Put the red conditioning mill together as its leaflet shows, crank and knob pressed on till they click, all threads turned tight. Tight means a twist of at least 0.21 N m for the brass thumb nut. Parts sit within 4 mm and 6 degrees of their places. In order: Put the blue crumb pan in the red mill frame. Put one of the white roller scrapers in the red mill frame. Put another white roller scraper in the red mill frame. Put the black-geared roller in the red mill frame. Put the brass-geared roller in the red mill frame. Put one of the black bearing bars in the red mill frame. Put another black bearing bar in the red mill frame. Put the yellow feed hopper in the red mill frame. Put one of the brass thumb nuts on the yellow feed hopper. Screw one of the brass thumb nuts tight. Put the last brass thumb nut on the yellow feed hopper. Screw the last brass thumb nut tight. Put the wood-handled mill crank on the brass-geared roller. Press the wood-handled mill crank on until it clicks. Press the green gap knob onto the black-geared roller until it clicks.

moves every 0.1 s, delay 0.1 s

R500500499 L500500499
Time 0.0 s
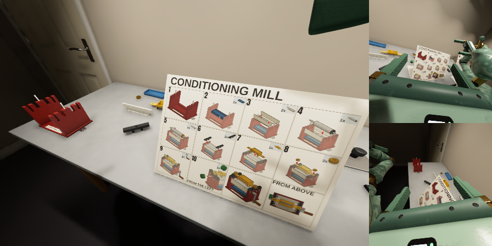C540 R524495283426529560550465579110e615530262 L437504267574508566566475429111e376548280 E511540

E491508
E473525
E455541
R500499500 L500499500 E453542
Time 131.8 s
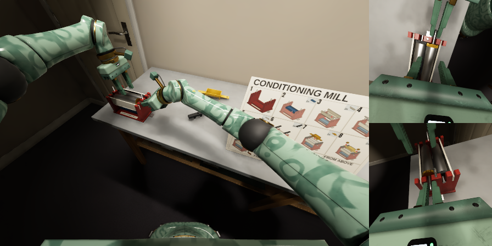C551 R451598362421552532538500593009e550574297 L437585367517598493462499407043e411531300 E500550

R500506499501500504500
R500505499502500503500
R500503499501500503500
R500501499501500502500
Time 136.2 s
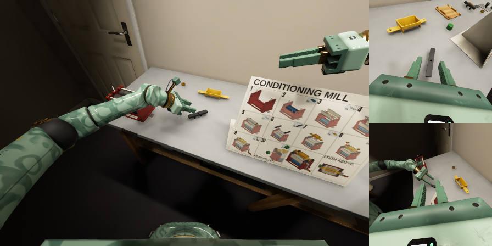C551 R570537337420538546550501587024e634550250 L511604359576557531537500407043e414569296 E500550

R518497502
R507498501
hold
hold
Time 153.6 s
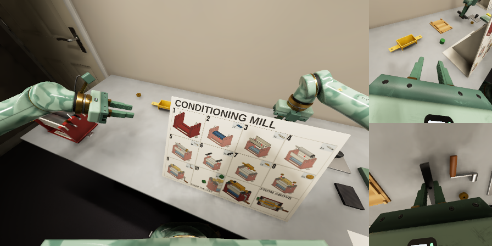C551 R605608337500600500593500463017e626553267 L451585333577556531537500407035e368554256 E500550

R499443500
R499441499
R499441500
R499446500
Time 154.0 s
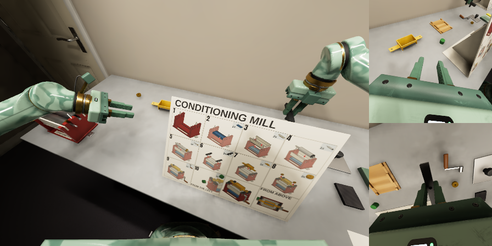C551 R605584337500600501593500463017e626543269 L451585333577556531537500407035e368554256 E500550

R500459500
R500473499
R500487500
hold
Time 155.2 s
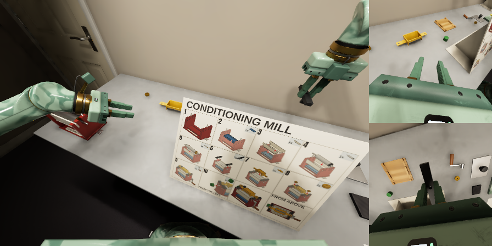C551 R604569337500600500593500463017e625536271 L451585333577556531537500407035e367554256 E500550

B512533562
R499499499 B513538570
B513540575
B514542578
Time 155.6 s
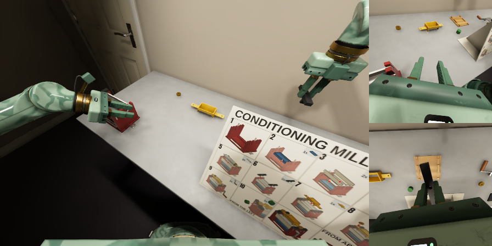C551 R604569337500600500593500463017e625536270 L451585333577556531537500407035e368554256 E500550

B514542578
B514542577
B513540574
B512536567
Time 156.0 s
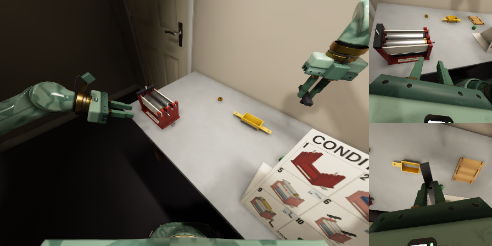C551 R605569337500600500593500463017e625536270 L451585333577556531537500407035e368554256 E500550

B511531559
B510527550
B508521539
B505514526
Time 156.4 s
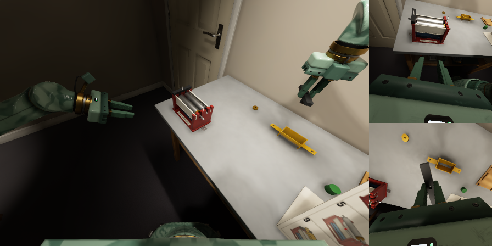C551 R605569337501600500593499463017e626536270 L451586333577555531537500407035e368554256 E500550

B503507513
hold
hold
hold
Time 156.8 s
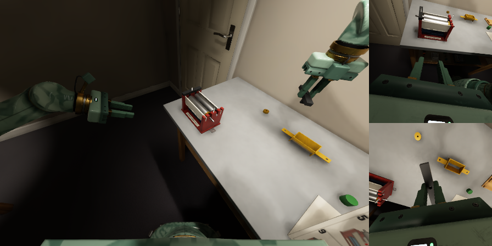C551 R604569337500600500593500463017e625536271 L451585333577556531537500407035e367554256 E500550

hold
R494499503500501500500
R487499508500503500500e493495510
R475498516500506500500e486491518
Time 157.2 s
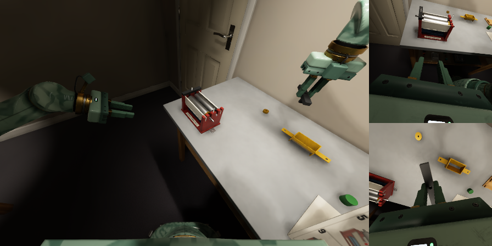C550 R602569338500600500592500461017e624535273 L451585333577556531537500407035e368554256 E500550

R463496522501509500500e479491526
R454496527501511500500
R451497529500512500500
R449498528500513500500e462493532
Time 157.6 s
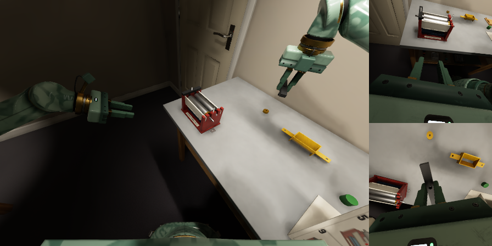C551 R584568349500600499585500448017e612532285 L451585333577556531537500407035e368554256 E500550

R448500523501513500500
R447502517501513500500
R446507511501513500500
R446510505501512500500
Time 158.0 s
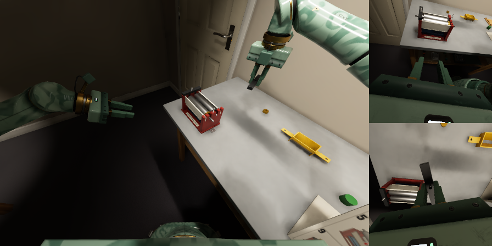C551 R562569357500600500574500432017e597532296 L451585333577556531537500407035e368554256 E500550

R446513499500512500500
R446515493500512500500e474510511
R445518488500512500500
R446519486501512501500
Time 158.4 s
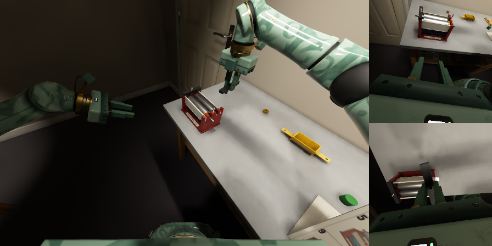C551 R539576355501600500561499420017e585537302 L451585333577556531537500407035e368554256 E500550

R451520487500511501500e476513507
R468521491500507501500
R486520496
R497513498
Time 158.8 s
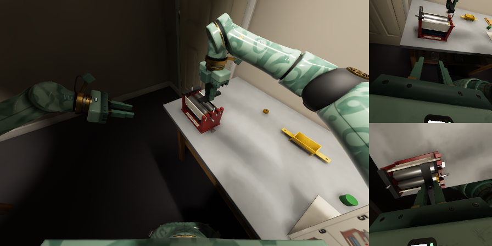C551 R524585351500600500552500414017e578542303 L451585333577556531537500407035e368554256 E500550

R500504499500500500500
hold
hold
hold
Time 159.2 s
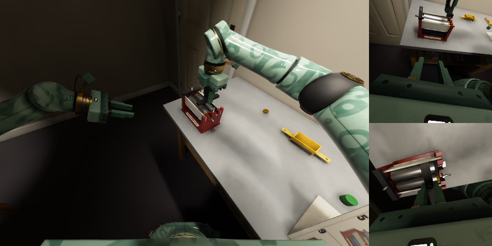C551 R524586351500600500552500414017e578543303 L451585333577556531537500407035e368554256 E500550

R502499498
R503500497
R505501494
R507501492
R509501490
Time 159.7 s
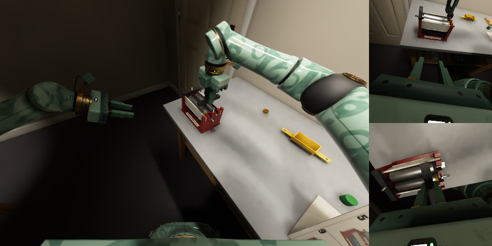C551 R526586350500600500552500414017e581544303 L451585333577556531537500407035e368554256 E500550

R510501489
R510502490
R508502491
R505503494
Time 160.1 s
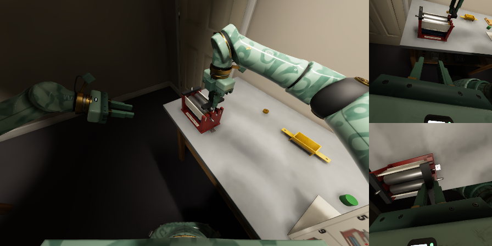C551 R530587346499600500552500414017e586545301 L451585333577556531537500407035e368554256 E500550

R503504497
R501505498
R500506499
R500507500
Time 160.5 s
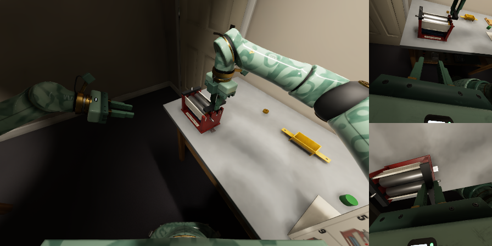C551 R531589345500600500552500414017e587547300 L451585333577556531537500407035e368554256 E500550

R500509500
R500511499
R500512499
R500510499
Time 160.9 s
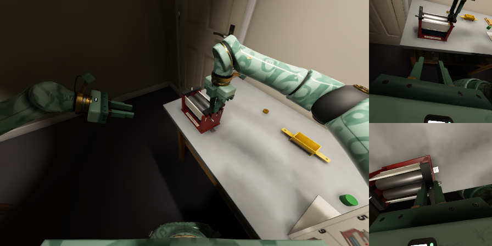C551 R531594345500600500552500414017e587549300 L451585333577556531537500407035e368554256 E500550

R500507500
R501503500
hold
hold
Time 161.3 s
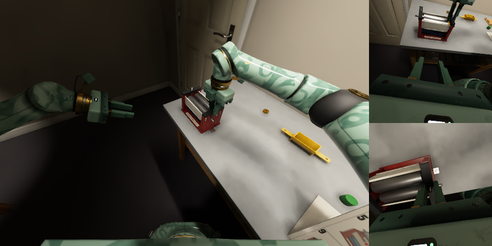C551 R531596345499600500552500414017e587551300 L451585333577556531537500407035e368554256 E500550

hold
hold
R500500500501500499500e500496500
Re502487501
Re503479501
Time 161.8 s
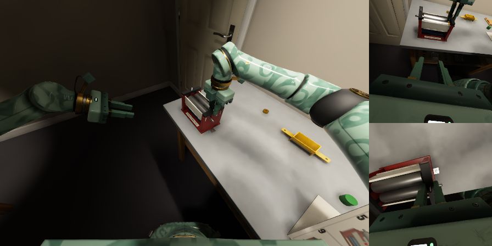C550 R531596345500600500552501414017e587548300 L451585333577556531537500407035e368554256 E500550

Re502477501
Re501476501
Re501479500
hold
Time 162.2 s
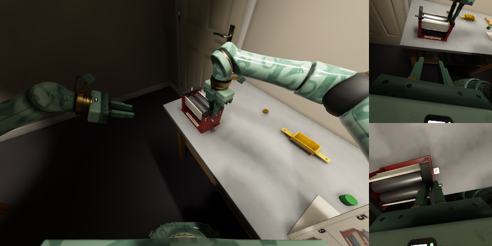C550 R530596345499600500551500414017e588539300 L451585333577556531537500407035e368554256 E500550

hold
hold
R501501499500500499517
hold
hold
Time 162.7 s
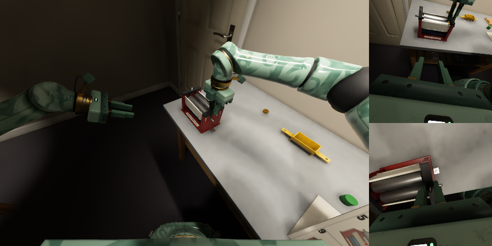C551 R531596345500600500551500414033e588538300 L451585333577556531537500407035e368554256 E500550

R500499500
R500496500 L500489499500500500540
R500490500 L500470499500500500540
R501481499500499501500 L500466500500500500540
